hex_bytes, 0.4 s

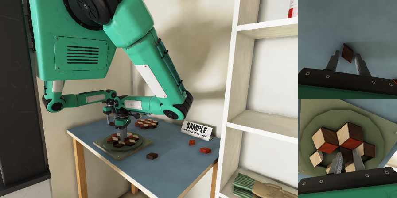R -142 407 853, -1 100 1, -25 1 -97, 28. L -277 423 1159, 0 100 0, 77 0 64, 42. Camera 452, 0 21 98, 100 0 0

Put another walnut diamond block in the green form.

8008008008008008009EB800800800800800800FFD
